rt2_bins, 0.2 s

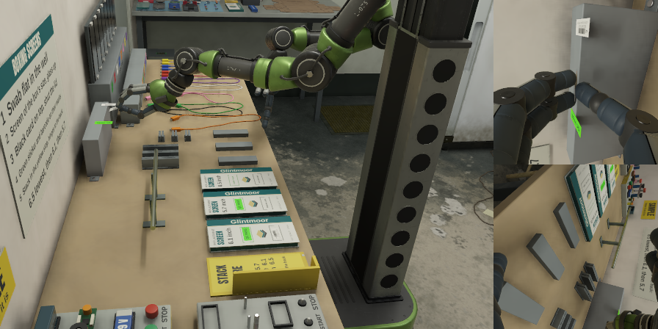R 317 -60 911, 36 80 -47, 20 43 88, 126, tips 0 -75 145, 12 75 146, -12 74 147. L 722 -57 929, 95 -9 -30, -30 4 -95, 0, tips 0 8 145, 12 -8 146, -12 -6 147. Base. Camera 590 1213 1463, -15 -85 -50, -99 15 5

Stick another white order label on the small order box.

0 128 128 128 128 128 128 0 128 128 128 128 128 128 128 128 128 100 149 132 128 134 100 255 128 128 128 128 128 128 128 128 128 128 128 128
